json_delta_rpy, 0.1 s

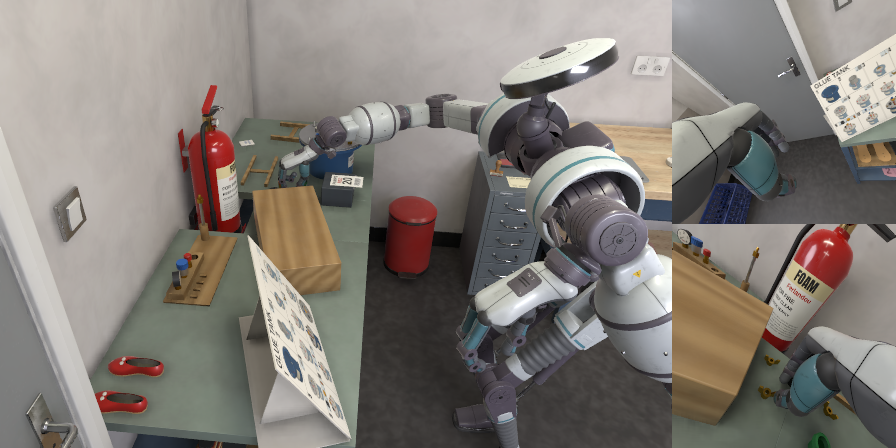R 732 -486 49, 11 2 -99, 99 0 11, 4, tips 21 41 153, 24 76 155, 9 54 93. L 417 593 383, 0 0 -100, -97 -26 0, 40, tips 21 -27 153, 30 -88 155, 6 -88 154. Base. Camera 721 1152 1006, -8 -83 -56, -100 7 3

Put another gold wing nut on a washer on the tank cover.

{"right": {"position": {"x": 0.0, "y": -0.2, "z": -6.4}}}
